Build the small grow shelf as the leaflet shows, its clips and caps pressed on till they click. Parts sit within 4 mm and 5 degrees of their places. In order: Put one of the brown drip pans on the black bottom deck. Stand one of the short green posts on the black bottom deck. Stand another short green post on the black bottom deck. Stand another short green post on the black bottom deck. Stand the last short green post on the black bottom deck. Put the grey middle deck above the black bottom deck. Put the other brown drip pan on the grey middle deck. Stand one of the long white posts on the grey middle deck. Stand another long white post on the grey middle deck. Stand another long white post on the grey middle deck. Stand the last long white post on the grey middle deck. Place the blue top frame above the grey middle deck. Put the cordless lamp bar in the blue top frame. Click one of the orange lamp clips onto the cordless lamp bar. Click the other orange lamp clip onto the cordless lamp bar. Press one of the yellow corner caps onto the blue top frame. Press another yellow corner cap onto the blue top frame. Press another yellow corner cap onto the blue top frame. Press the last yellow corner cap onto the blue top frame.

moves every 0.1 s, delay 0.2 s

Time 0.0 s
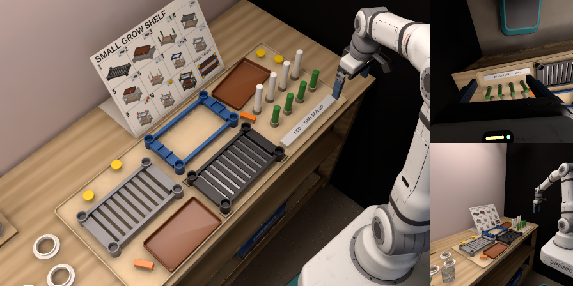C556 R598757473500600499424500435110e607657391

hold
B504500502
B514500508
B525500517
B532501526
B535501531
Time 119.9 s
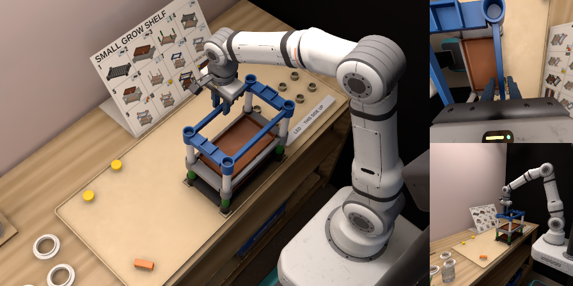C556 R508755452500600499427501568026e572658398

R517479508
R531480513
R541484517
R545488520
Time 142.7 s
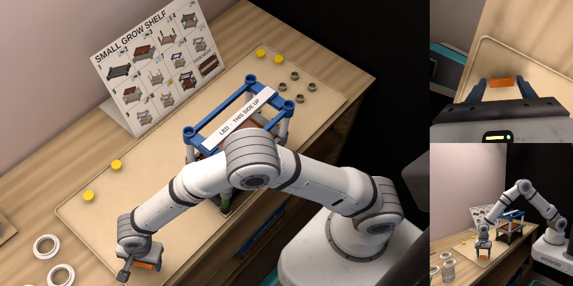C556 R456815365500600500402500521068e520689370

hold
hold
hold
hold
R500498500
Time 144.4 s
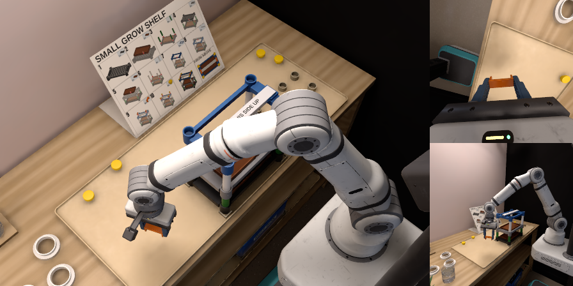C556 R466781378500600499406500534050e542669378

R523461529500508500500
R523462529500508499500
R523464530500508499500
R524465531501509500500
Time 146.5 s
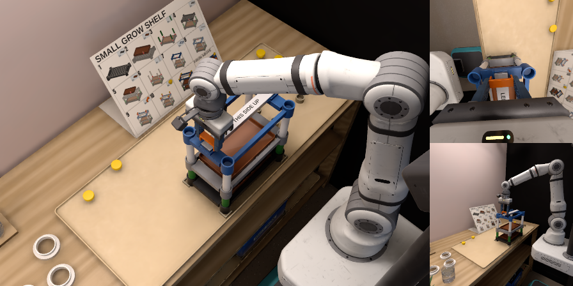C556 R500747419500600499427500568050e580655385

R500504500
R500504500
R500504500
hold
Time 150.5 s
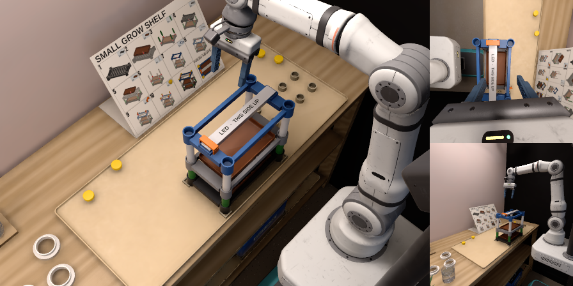C556 R512715447488598482419500558068e584655391

R518497541492495504500
R517507538493495504500
R516518534494496504500
R514527531495496503500
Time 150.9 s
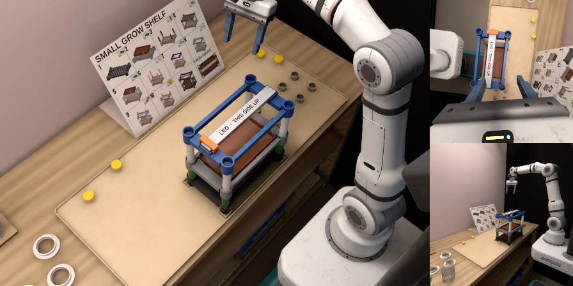C556 R520709465482594470414501552068e580658404

R512536526495496502500
R510542521496497502500
R508546517497498502500
R507548513498499501500
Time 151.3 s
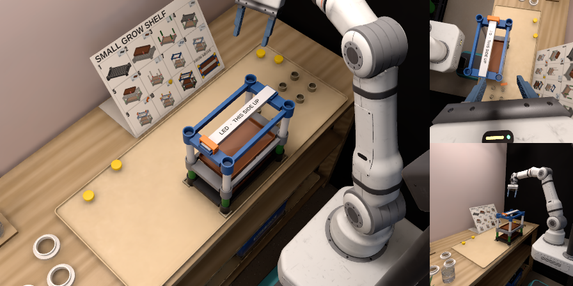C556 R526720479480590460411500546068e577663418

R505550510498499500500
R504551508499499501500
R503551507499499501500
R503551505
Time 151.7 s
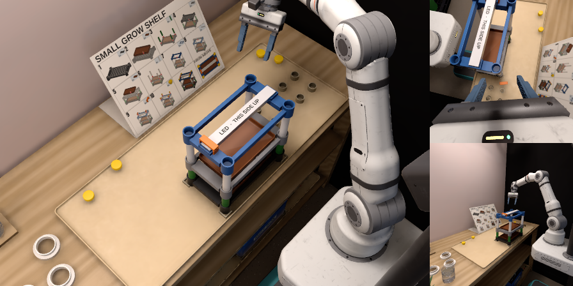C556 R529741485479587456410501544068e576668427

R502552504
R502552502500499500500
R501552502
R500552502500500500500
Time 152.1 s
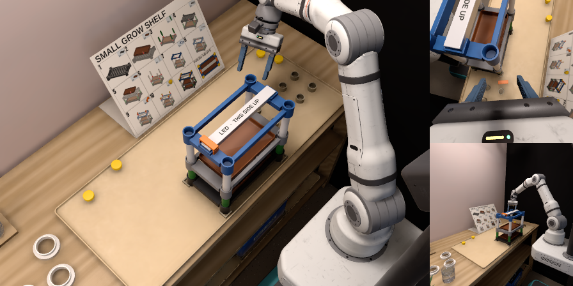C556 R530764488479586455410500543068e573674435

R500552500
R501550500
R501545500
R500538500
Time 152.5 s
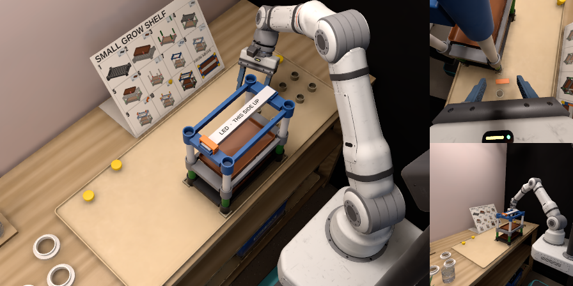C556 R531787488479586454409500542068e570682444

R500527500
R500518499
R500509500
R500502500
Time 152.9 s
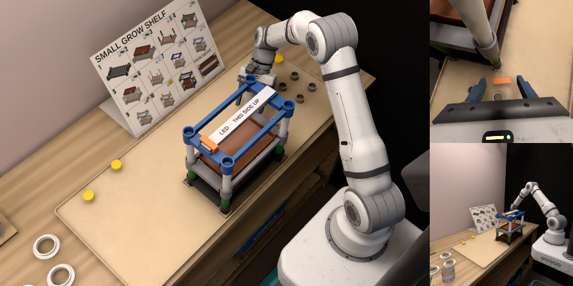C556 R531804488479586454409500542068e567690451

hold
hold
hold
hold
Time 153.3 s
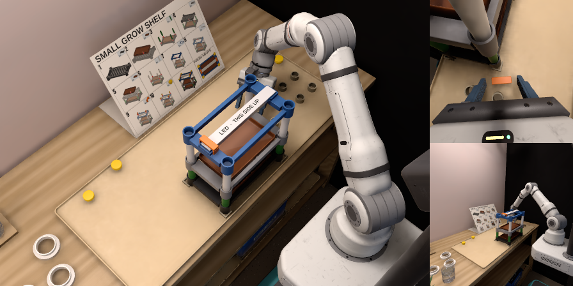C556 R531806488479586454410500543068e567691452

R499505498
R498511497500499500500
R499514498
R500515500
R500513500
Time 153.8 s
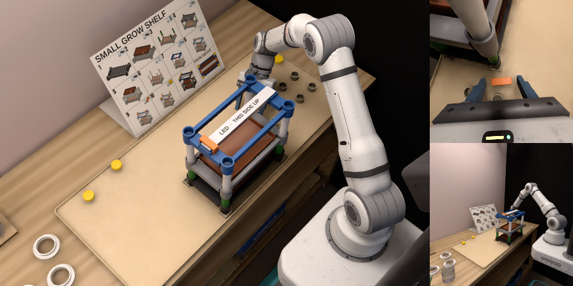C556 R530809487479586454409500542068e566693453

R500510500
R500505500
R500502500
hold
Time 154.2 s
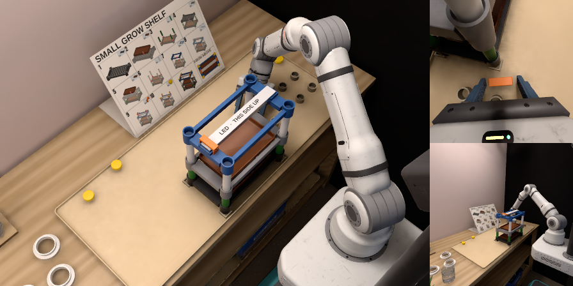C556 R530814487479586454409500542068e565696455

hold
R500499500500500500469
hold
hold
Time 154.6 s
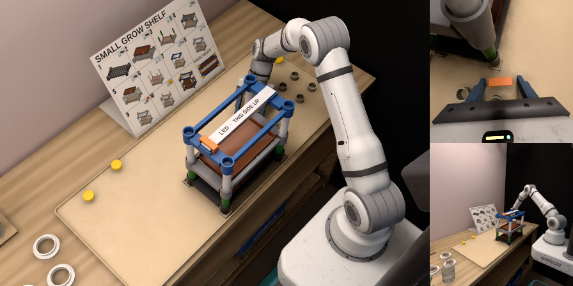C556 R530815487479586454409500542068e565696455

R501500500
hold
hold
R500499500
R500492500
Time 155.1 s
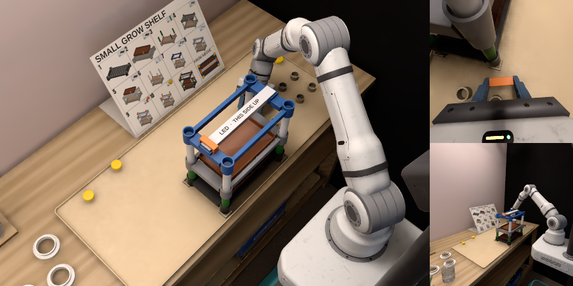C556 R530815488479586454409500542050e565696455

R500483500
R500472499
R500463499
R500454500
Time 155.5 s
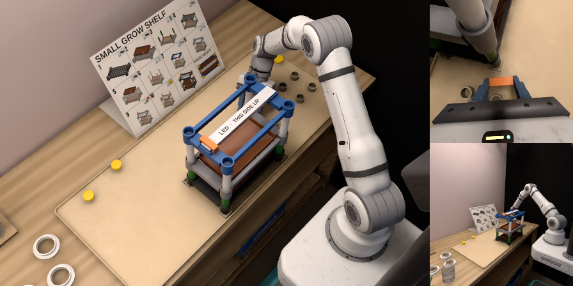C556 R530810488479586454409500542050e566694454

R500449500
R500447500
R500446499
R500446499
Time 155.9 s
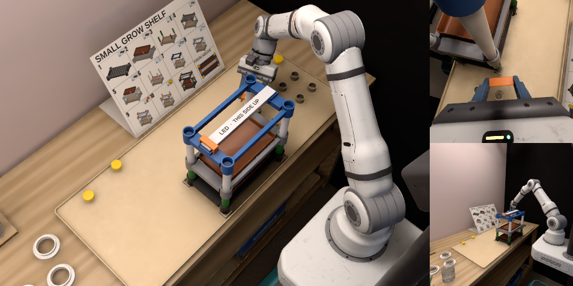C556 R530789488479587454409500542050e569684446

R501447498500501500500
R501447497
R502447495499502501500
R502448492499503501500
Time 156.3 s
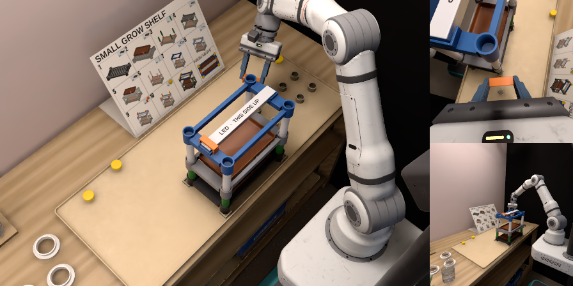C556 R531766487479587455410500543050e573675437

R504451489500504500500
R506458484500505500500
R508467479499507500500
R510480472499510500500
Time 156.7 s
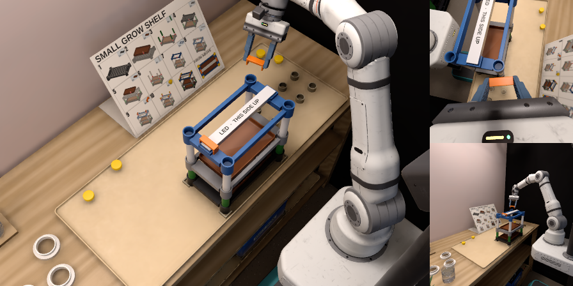C556 R532744483476587456412499547050e577667427

R512492467500512500500
R513504465500512500500
R512512468500511500500
R508516479500508500500
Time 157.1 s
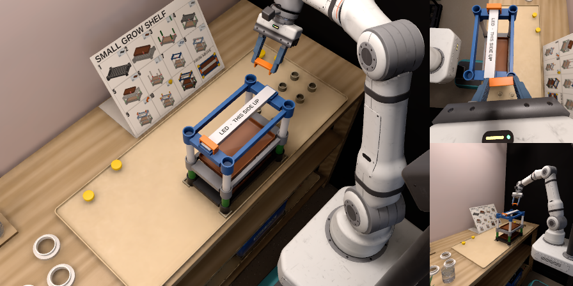C556 R536737470469586460420500560050e584660412

R505517489500504500500
R502516496
R500513499
R500507499
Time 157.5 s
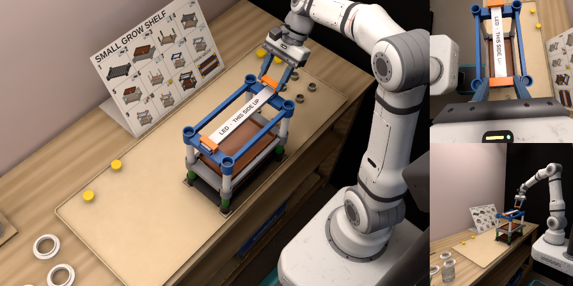C556 R540744462465586463427500568050e588656402

hold
hold
R500501500
R499503500
R499504500
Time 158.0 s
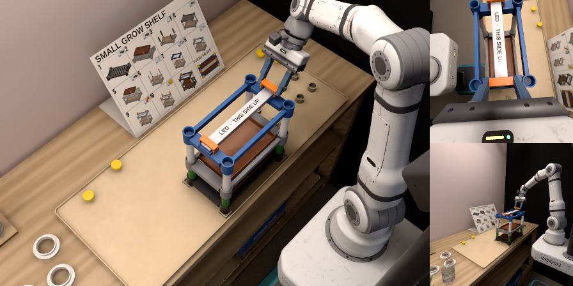C556 R540746462465586463427500568050e588657403

R499504500
R500504500
R500503500
R500502500
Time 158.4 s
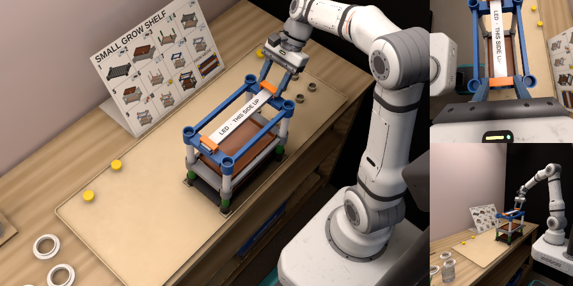C556 R539748462465586463427500568050e587657404

hold
hold
hold
R500501500
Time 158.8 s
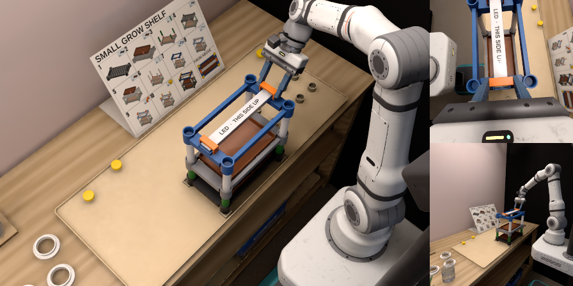C556 R539749462465586463427500568050e587657405

R500503500
R500504500
R500504499
R501505499
R500507500500500499500
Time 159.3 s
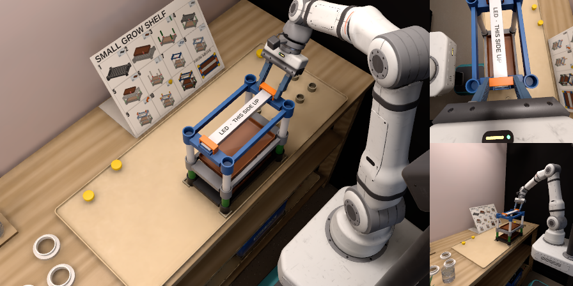C556 R539750462465586463427499568050e587657405

R500509500
R500511500
R500512499
hold
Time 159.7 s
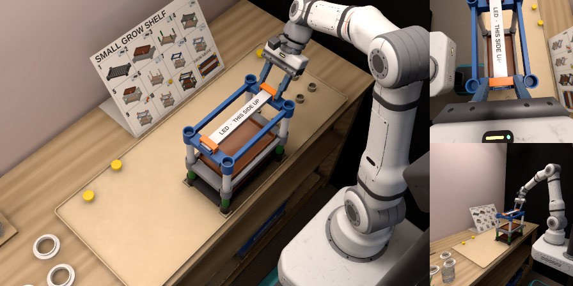C556 R539750462465586463427499568050e587657405

hold
R499505500
R499500499500500499513
R499499499
hold
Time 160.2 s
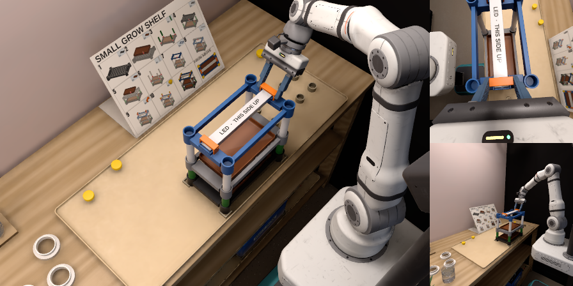C556 R539750462466586463427500568050e587657405

hold
hold
hold
hold
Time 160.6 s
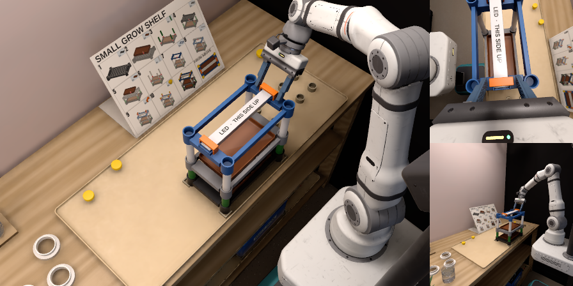C556 R539750461466586463427500568063e587657405

hold
R500489500
R500478500
R501474502
R501477505501501500487
R502486511501501499500
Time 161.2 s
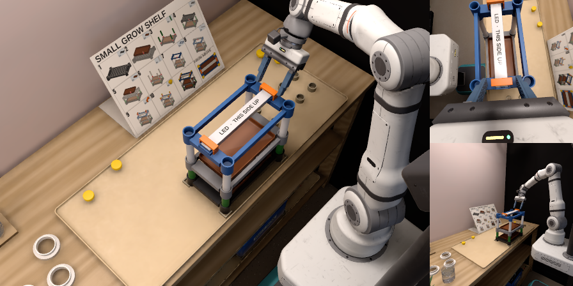C556 R539744462466587463427500568063e587656403

R504495516502501498500
R506506528503502497500
R509515539504504496500
R510523545505504495500
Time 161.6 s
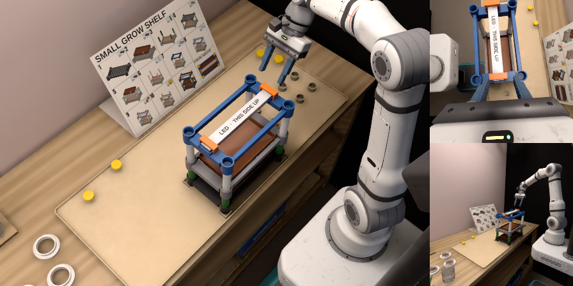C556 R541739467467588466428500569050e588656403

R510528545506504494500
R510530544506504494500
R511530544505504495500
R511531544505504495500
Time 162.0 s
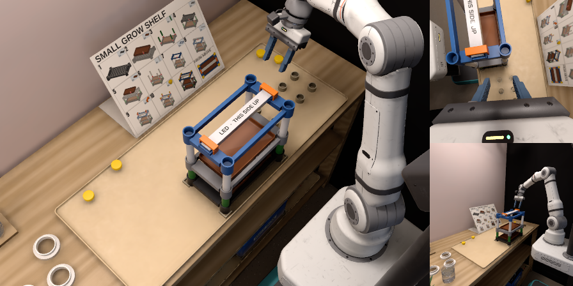C556 R545749486473593474432501574050e585661416

R510532543505504494500
R510532542505504494500
R510533542505504495500
R510533542505504495500
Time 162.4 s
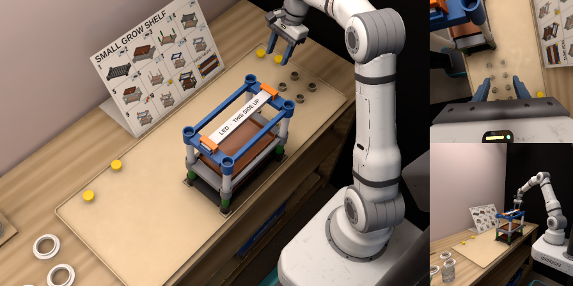C556 R550763505479596482437501578050e583669431

R510533542505504494500
R510533541505504494500
R510534541505504494500
R510534540505504494500
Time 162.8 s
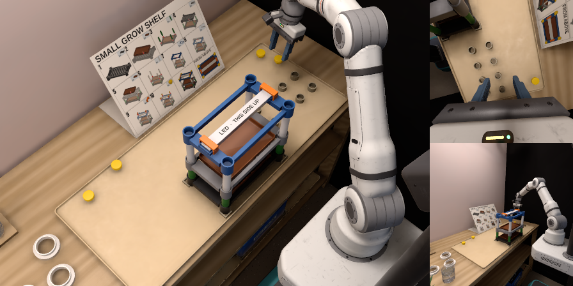C556 R554777524486598489442501581050e580680445

R509535540505504495500
R509536538504503495500
R509536535503503495500
R506533527503503496500
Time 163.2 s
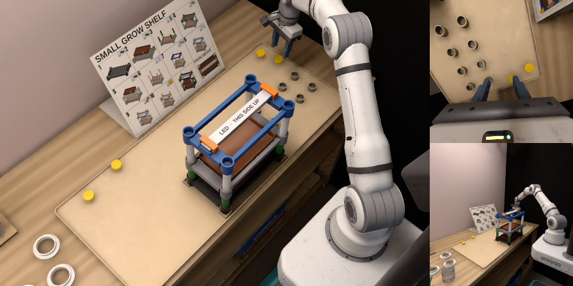C556 R559793541494600496447500585050e579695458

R504528517503502497500
R502519508
R501511504
hold
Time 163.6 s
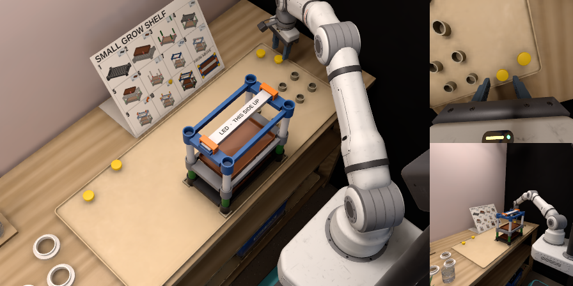C556 R561806551500600499449501586050e578710467

R500501500
hold
hold
R500506499
R500512499
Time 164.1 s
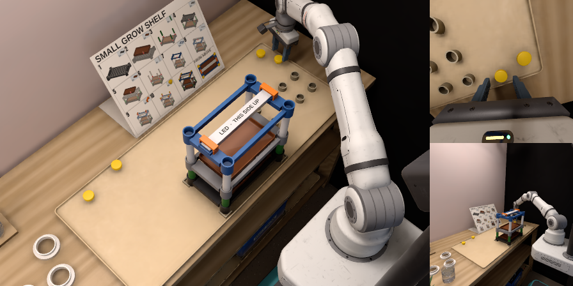C556 R561808552500600500449500586050e577713468

R500514500
R500510500
R501505499
hold
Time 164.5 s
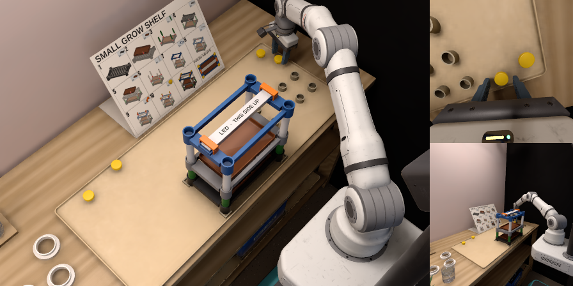C556 R561812552500600499449500586050e577714469

R500500500
hold
R500500500500500500469
hold
hold
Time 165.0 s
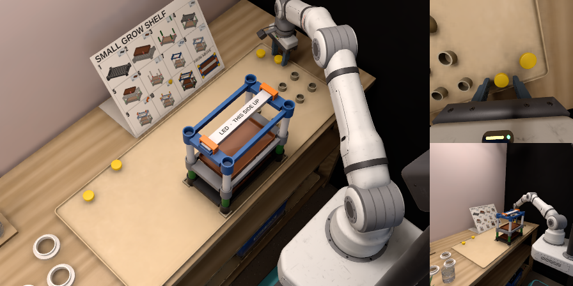C556 R561814552500600500449500586050e577715469

hold
hold
hold
R500499500
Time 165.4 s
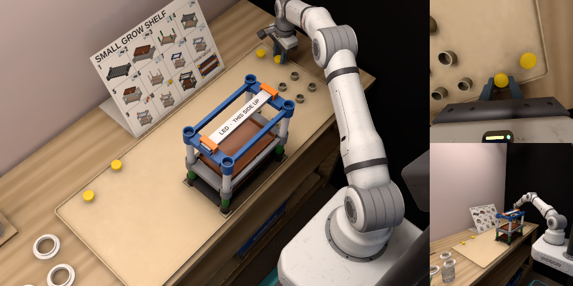C556 R561814552500600500449500586031e577715469

R500493500
R500486499
R500480494
R499476489
R498470479
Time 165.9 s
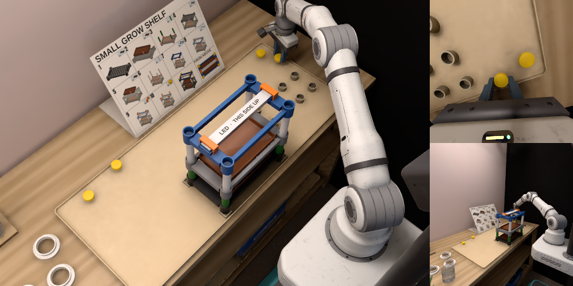C556 R561811552500600500449500586031e577713469

R498464470
R497461464
R497463462
R497465461
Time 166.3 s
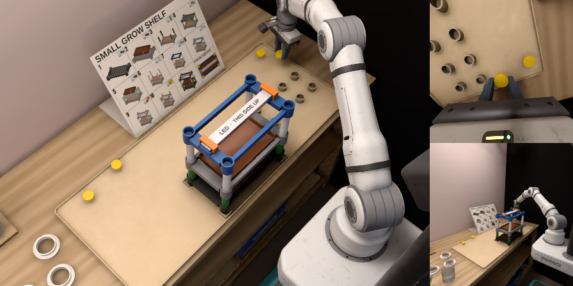C556 R561798543500600500450500586031e578699461

R497465461
R497465461
R497465460
R497466459
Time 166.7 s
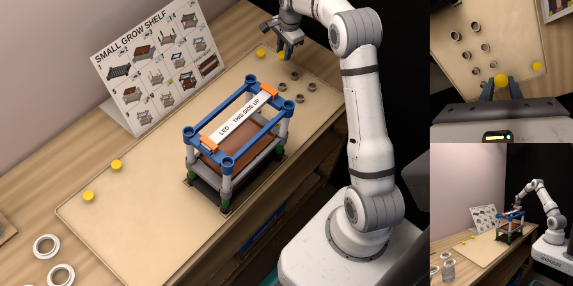C556 R559782526500600500450500586031e579681446

R497467459
R497468459
R496468458
R497468458
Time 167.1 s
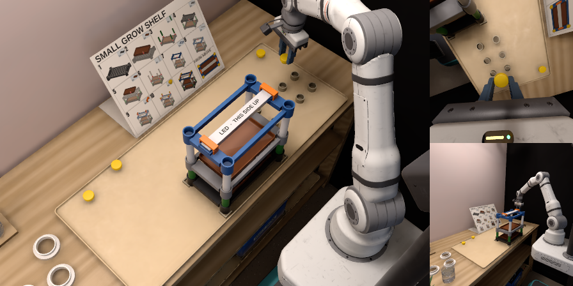C556 R558767509500600500450500586031e581668428

R497469458
R497471457
R496472456
R496473456
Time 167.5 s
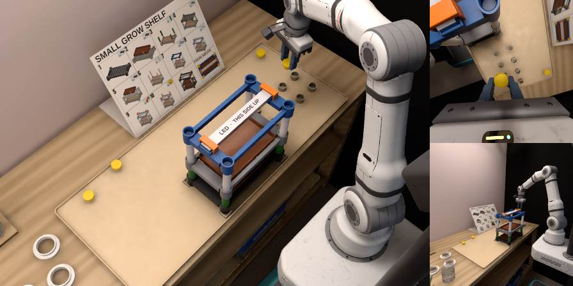C556 R556754490500600500450500586031e585659409

R496474455
R497478455
R497484455
R497494462
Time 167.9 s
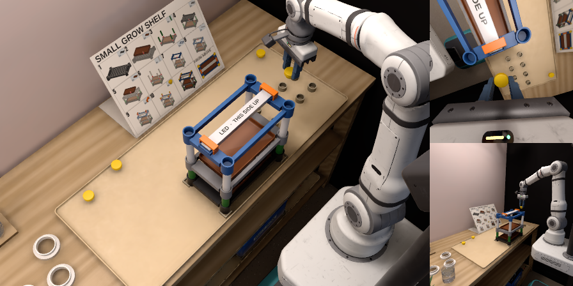C556 R555742471500600500449500586031e591654390

R497503472
R498510483
R499513491
R499513496
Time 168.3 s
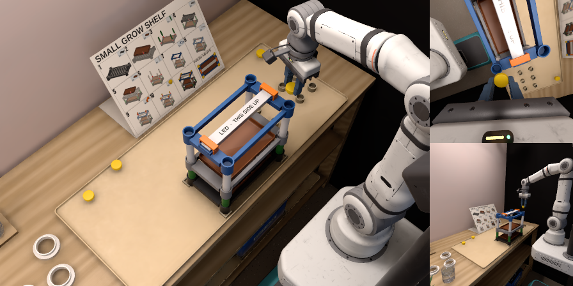C556 R553739454500600500449500586031e597653377

R499511498
R500507499
hold
hold
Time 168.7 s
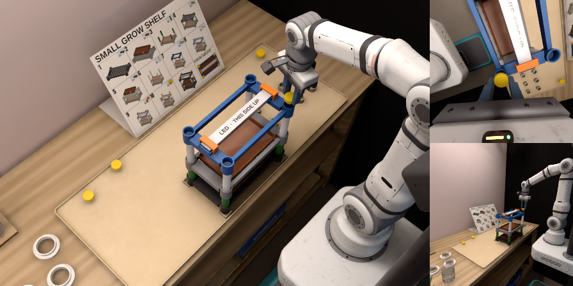C556 R553744451500600499449500586031e598653377

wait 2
R500501501
R500503501
R500505500
R500505500
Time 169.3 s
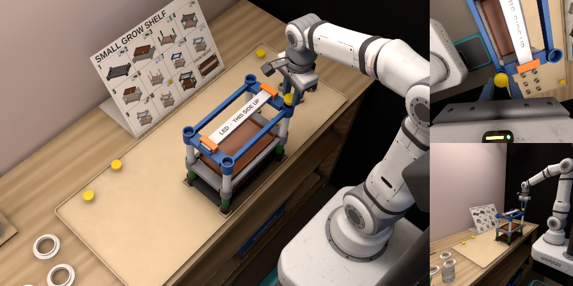C556 R553745452500600500449500586031e597653377

R500505500
R500505500
R500505500
R500505500
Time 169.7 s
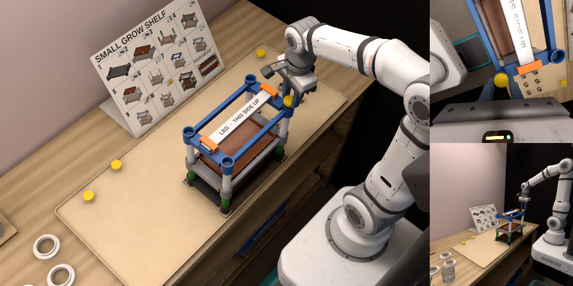C556 R553748452500600499449500586031e597653378

R500505500
R500505500
R500506499
R500508500
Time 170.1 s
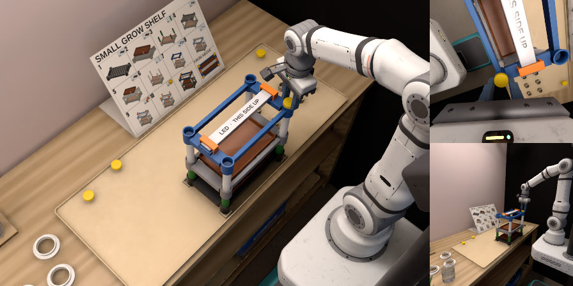C556 R553749452500600500449500586031e596653379

R500510500
R500511500
hold
hold
R500505500
